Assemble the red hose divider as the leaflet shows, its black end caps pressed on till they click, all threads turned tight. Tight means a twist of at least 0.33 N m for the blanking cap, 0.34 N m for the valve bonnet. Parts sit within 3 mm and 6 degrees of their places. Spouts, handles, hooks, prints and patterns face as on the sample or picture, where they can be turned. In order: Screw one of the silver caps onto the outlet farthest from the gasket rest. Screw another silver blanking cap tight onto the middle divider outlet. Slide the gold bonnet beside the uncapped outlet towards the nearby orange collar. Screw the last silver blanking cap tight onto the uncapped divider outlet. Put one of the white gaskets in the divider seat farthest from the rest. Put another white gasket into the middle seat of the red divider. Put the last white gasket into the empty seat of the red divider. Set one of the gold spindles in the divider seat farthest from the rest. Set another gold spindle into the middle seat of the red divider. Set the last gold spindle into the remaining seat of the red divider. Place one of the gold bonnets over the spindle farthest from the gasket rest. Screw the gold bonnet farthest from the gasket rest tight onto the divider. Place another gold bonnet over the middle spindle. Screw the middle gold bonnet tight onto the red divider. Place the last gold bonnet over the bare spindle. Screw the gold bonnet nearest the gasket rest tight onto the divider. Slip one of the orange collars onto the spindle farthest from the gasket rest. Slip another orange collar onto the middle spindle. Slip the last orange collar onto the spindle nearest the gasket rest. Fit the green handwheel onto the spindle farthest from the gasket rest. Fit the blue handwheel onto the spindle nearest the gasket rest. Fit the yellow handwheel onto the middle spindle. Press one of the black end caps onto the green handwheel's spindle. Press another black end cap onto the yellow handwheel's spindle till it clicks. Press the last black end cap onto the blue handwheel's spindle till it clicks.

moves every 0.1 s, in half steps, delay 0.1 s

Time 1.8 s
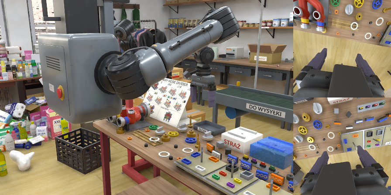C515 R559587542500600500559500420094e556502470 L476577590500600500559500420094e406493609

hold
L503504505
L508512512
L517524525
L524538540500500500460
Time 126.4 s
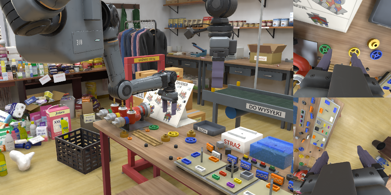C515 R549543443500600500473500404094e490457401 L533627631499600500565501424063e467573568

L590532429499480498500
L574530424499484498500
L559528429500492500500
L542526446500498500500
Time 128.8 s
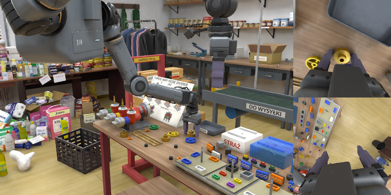C515 R549543443500600500473500404094e490457401 L559652608500600500577500436063e484569566

L500500500500500500460
L500500500500500500460
L500500500500500500460
L500500500500500500490
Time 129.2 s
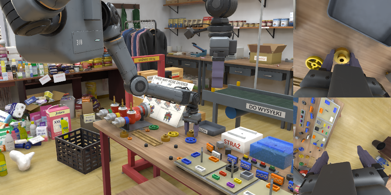C515 R549543443500600500473500404094e490457401 L559652608500600500577500436049e484569566

L500500500500500500490
L500500500500500500490
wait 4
L498488501
L493472504500498500500
L478454518500492500500
L460442531500482500500
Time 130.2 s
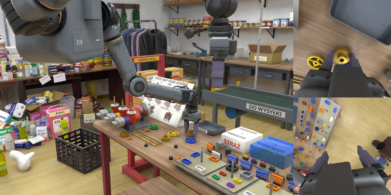C515 R549543443500600500473500404094e490457401 L558649609500600500577500436049e483569566

L448444539500450500500
L446450540498416501500
L453450545498400501500
L460450551501398502500
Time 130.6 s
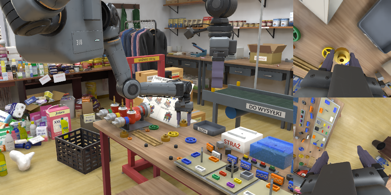C515 R549543443500600500473500404094e490457401 L548637616500600500595500470049e475572565

L468448558501398502500
L476448561500398500500
L486446563500400500500
L492448562500400500500
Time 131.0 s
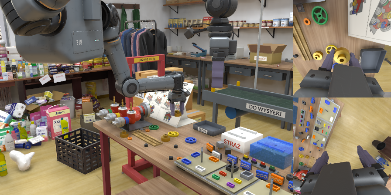C515 R549543443500600500473500404094e490457401 L540625629500600500589500546049e474571573

L496448564500400500500
L499446565498400501500
L503446565498400501500
L506448566501400502500e526460557
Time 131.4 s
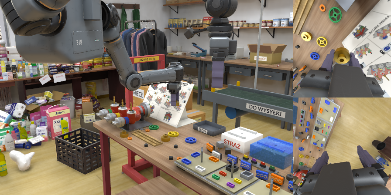C515 R549543443500600500473500404094e490457401 L539614643500600500530500595049e478564588

L505448564501400502500e526462548
L505448564500398500500e527460545
L506448566502398499500e532454542
L508448565502406499500e535450539
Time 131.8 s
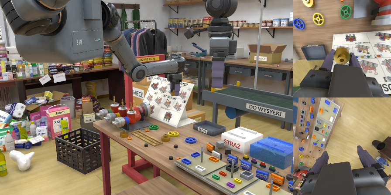C515 R549543443500600500473500404094e490457401 L540602657500600500454500589049e484555599

L508450565500430500500e537446535
L507454564500458500500e538446532
L504470549500482500500e533456522
L503490530e525470510
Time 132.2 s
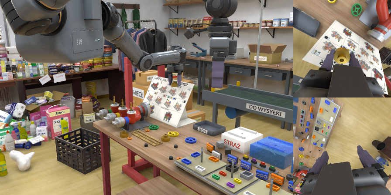C515 R549543443500600500473500404094e490457401 L542591672500600500415500552049e493543608

L502500513
L501500502503500501500
hold
L500500500500500500500
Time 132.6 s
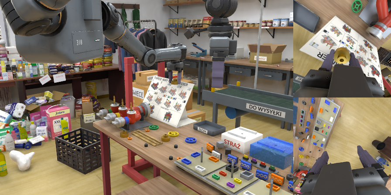C515 R549543443500600500473500404094e490457401 L542590676500600500414500550049e496539609

hold
B500499501
B502497507
B505493519
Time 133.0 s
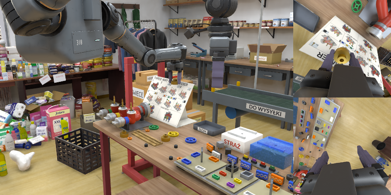C515 R549543443500600500473500404094e490457401 L542590676500600500413500550049e496539609

B509489532
B512484544
B515480554
B518477562
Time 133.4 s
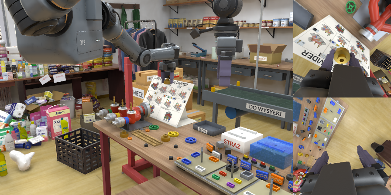C515 R556543449500600500482500402094e501457402 L527590680500600500409500542049e488539609

B520475568
B520474572
B521474573
B520475571
